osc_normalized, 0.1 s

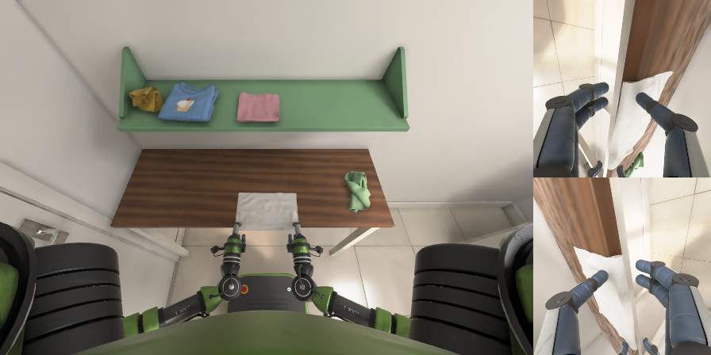R 340 -112 801, 73 6 -68, -69 6 -72, 37, tips 0 -28 145, 12 27 146, -12 26 147. L 340 110 800, 73 -6 -69, 69 6 72, 37, tips 0 28 146, 12 -26 146, -12 -27 146. Base. Camera 99 0 1616, 52 0 -85, 0 -100 0

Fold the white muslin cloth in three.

[0.015, 0.002, -0.001, 0.001, -0.071, -0.001, 0.41, 0.000, 0.000, 0.000, 0.000, 0.000, 0.000, 0.000, 0.000, 0.000, 0.014, 0.001, -0.002, -0.007, -0.073, 0.007, 0.41, 0.000, 0.000, 0.000, 0.000, 0.000, 0.000, 0.000, 0.000, 0.000, 0.000, 0.000, 0.000]
